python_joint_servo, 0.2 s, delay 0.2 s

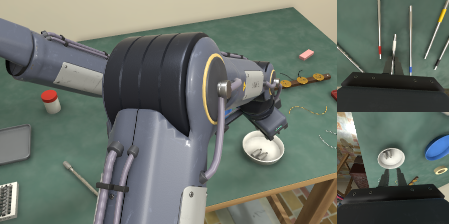R joints -24 62 -41 71 5 32 37, 683 -227 90, 40 -19 -90, 57 82 8, 21. L joints -22 62 -7 77 -17 48 66, 542 29 30, 0 0 -100, 57 -82 0, 7. Torso joints 522. Camera 131 -233 655, 65 29 -70, 38 -92 -2
right.servo_j([-0.419, 1.084, -0.723, 1.233, 0.090, 0.552, 0.642])
right.gripper.move(0.021)
left.servo_j([-0.385, 1.083, -0.120, 1.346, -0.301, 0.845, 1.144])
left.gripper.move(0.007)
torso.move(0.522)

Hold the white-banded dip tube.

right.servo_j([-0.306, 0.948, -0.653, 1.207, 0.433, 0.761, 0.967])
right.gripper.move(0.024)
left.servo_j([-0.376, 0.977, -0.096, 1.319, -0.122, 0.837, 1.362])
left.gripper.move(0.000)
